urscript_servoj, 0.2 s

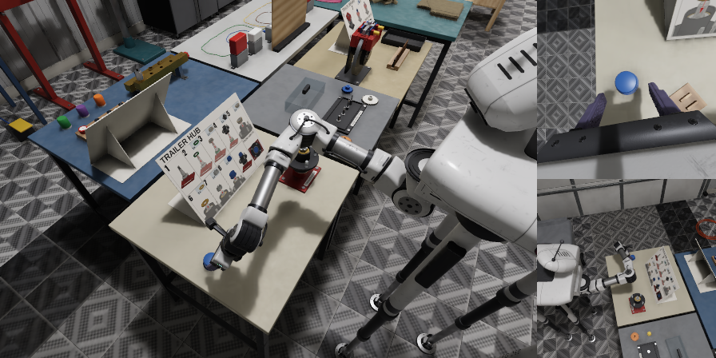R joints -6 102 -100 108 -112 79 97, 594 448 80, 47 17 -87, 36 -93 1, 74. Torso joints 600. Base. Camera 192 643 944, 44 -47 -77, -73 -68 0
servoj([-0.1008, 1.7830, -1.7457, 1.8876, -1.9505, 1.3858, 1.6929])
rq_move(83)
set_torso([0.600])
set_base([0.000, 0.000, 0.0000])

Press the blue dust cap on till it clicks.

servoj([-0.0997, 1.7708, -1.7561, 1.8806, -1.9716, 1.3662, 1.6887])
